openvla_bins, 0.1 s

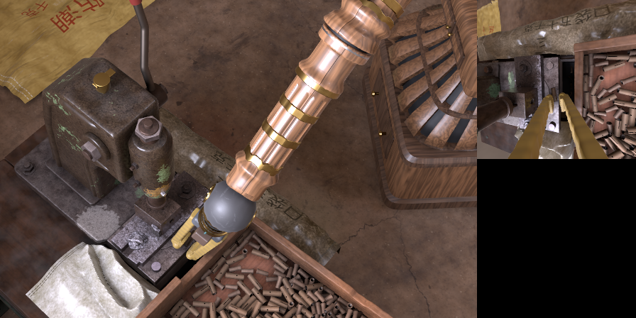R -109 186 1730, -29 31 90, 78 63 3, 16. Camera 2217, 3 -50 -87

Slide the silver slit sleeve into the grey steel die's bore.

128 128 128 128 128 128 27
